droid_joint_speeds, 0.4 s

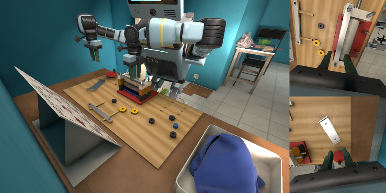R joints 151 67 -94 123 -71 101 60, 416 -310 174, 0 0 -100, -4 -100 0, 30. L joints 150 18 -98 102 -67 85 160, 461 29 158, 0 0 -100, -98 19 0, 39. Torso joints 266. Base. Camera 1002 401 470, -72 -42 -55, -51 86 2

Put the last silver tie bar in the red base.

[-0.15, -0.57, -0.16, -0.42, -0.13, -0.28, 1.11, 0.72, 0.03, 0.34, 0.00, -0.05, -0.01, 0.16, -0.65, 0.65, 0.001, 0.000, 0.000, 0.000]
